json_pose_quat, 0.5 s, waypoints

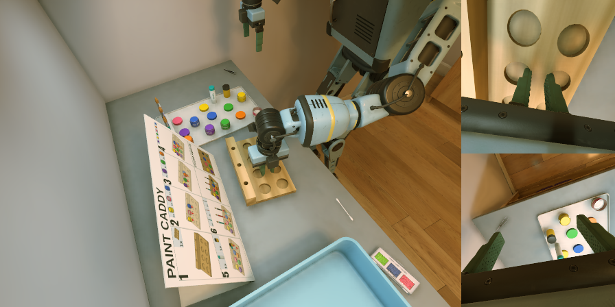R 420 -104 212, 0 0 -100, 0 100 0, 110. L 554 338 23, 0 1 -100, -100 7 0, 20. Base. Camera 753 704 683, -14 -58 -80, -94 33 -8
{"right": {"position": [0.420, -0.104, 0.212], "rotation": [0.000, 0.000, -1.000, 0.000], "gripper": 0.110}, "left": {"position": [0.554, 0.338, 0.023], "rotation": [0.002, -0.681, 0.732, 0.005], "gripper": 0.020}, "base": [0.000, 0.000, 0.000]}

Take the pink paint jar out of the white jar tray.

{"right": {"position": [0.420, -0.103, 0.213]}, "left": {"position": [0.555, 0.337, 0.023], "rotation": [0.002, -0.681, 0.732, 0.004], "gripper": 0.038}}
